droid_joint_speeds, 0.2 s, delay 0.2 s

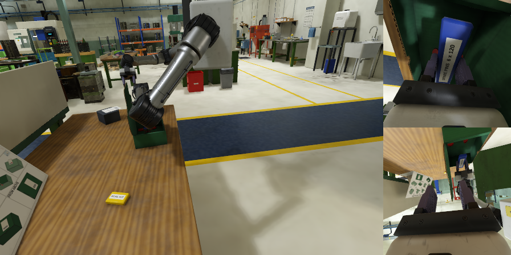R joints 53 47 -62 98 108 -71 -65, 492 -157 1064, -18 71 -68, -97 -24 1, 50. L joints 40 30 -76 115 46 -95 1, 356 84 905, 0 0 -100, 97 23 0, 39. Torso joints 471. Base. Camera 77 1099 1332, 3 -90 -43, -100 -1 -6

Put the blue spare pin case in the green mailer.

[0.00, 0.00, 0.00, 0.00, 0.00, 0.00, 0.00, 0.47, -0.05, -0.02, -0.04, -0.26, -0.08, 0.20, -0.15, 0.99, 0.000, 0.000, 0.000, 0.00]
